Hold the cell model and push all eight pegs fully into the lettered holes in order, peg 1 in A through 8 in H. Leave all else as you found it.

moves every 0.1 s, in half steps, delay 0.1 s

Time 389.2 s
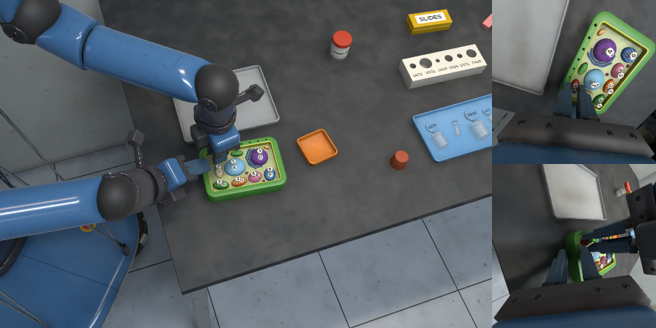C563 R488745371556563554567428515027e388673314 L496743377500600500547500412015e421673404

R494486499 L502478500
R483468496 L508462499
R471458492 L516450496500500500540
R454450491 L525450494500500500540
R448446490 L533458493500500500540
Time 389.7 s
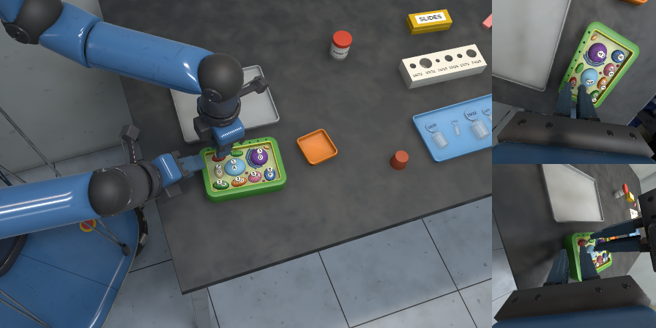C563 R484739370554565553569429516024e382674312 L498735377500600500547500412015e422673403

R458456490 L535470493500500500540
R473472494500498500497 L530484495500500502540
R486486498500498500497 L522494497500500500540
R494494501 L514498498500500500540
R496498501
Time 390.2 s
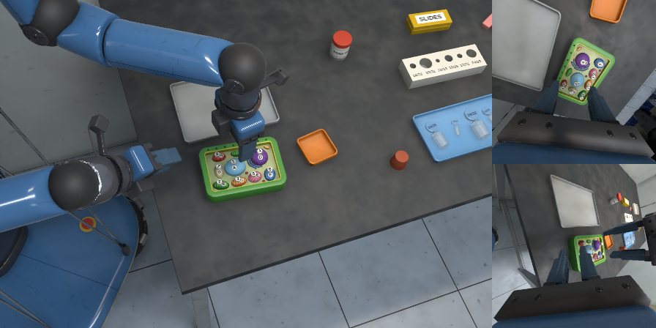C563 R475729368554565554569429516024e370675307 L506728376500600500547500412060e430671401

hold
hold
hold
hold
R502500500
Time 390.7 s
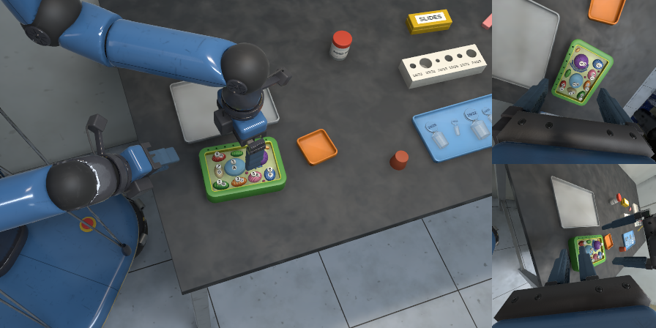C563 R474729368554565554569429516021e370675307 L506728375500600500547500412093e431671401

hold
hold
hold
hold
hold
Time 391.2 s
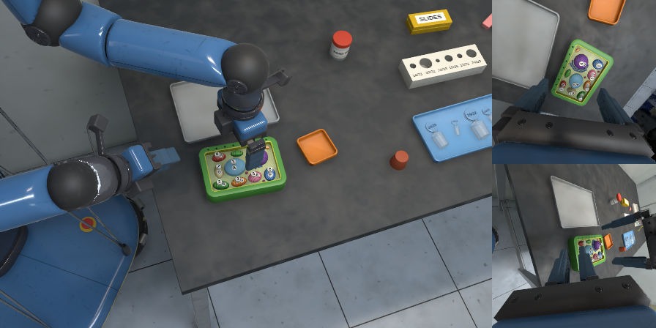C563 R474729368554565554569429516021e370675307 L506728375500600500547500412093e431671401

L498498500
hold
hold
L498500500
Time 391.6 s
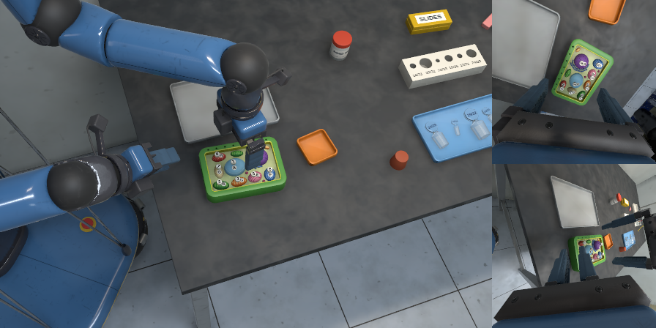C563 R474729368554565554569429516021e370675307 L506728376500600500547500412093e430671401

hold
hold
hold
hold
hold
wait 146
done
